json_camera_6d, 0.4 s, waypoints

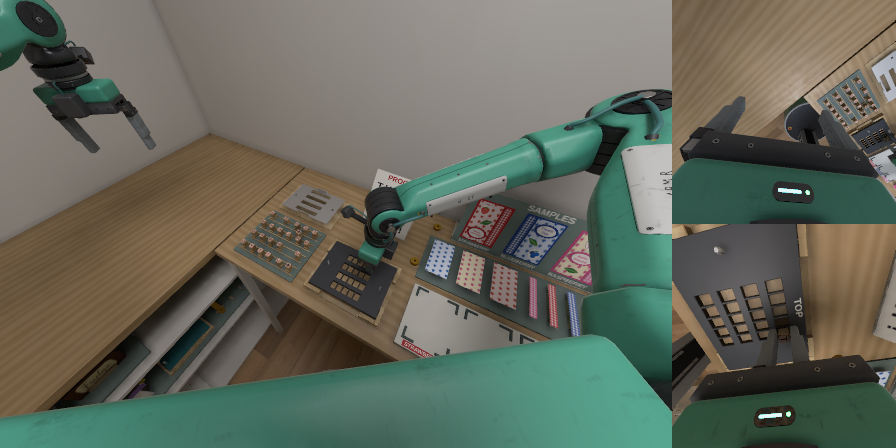R 96 108 599, 0 65 76, 50 -66 56, 19. L -479 -177 498, 0 65 76, 99 -9 8, 110. Camera 562, 0 -65 -76
{"right": {"position": [0.096, 0.108, 0.599], "rotation": [-0.865, -0.380, 0.327, 0.501, -0.657, 0.562], "gripper": 0.019}, "left": {"position": [-0.479, -0.177, 0.498], "rotation": [-0.119, -0.753, 0.647, 0.993, -0.090, 0.077], "gripper": 0.110}}

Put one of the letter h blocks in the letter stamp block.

{"right": {"position": [0.096, 0.104, 0.594], "rotation": [-0.865, -0.380, 0.328, 0.502, -0.657, 0.563], "gripper": 0.025}, "left": {"position": [-0.478, -0.177, 0.498], "rotation": [-0.119, -0.754, 0.646, 0.993, -0.090, 0.078], "gripper": 0.110}}
